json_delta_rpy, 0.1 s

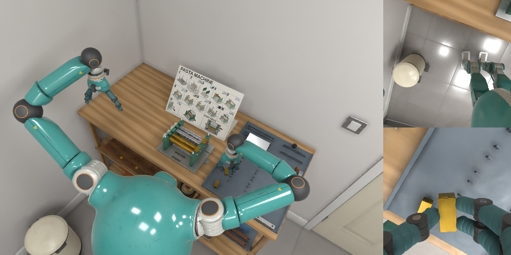R 377 -251 108, 0 0 -100, 36 -93 0, 14, tips 0 -15 145, 12 16 147, -12 16 147. L 331 330 408, 0 0 -100, 0 -100 0, 126, tips 0 75 145, 12 -74 147, -12 -74 147. Base. Camera -330 -218 1249, 61 14 -78, 30 -95 6

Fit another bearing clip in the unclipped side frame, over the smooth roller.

{"right": {"position": {"x": 10.8, "y": 19.1, "z": 7.6}, "rotation": {"roll": -0.1, "pitch": 0.0, "yaw": -2.6}, "grip": 0.00}}
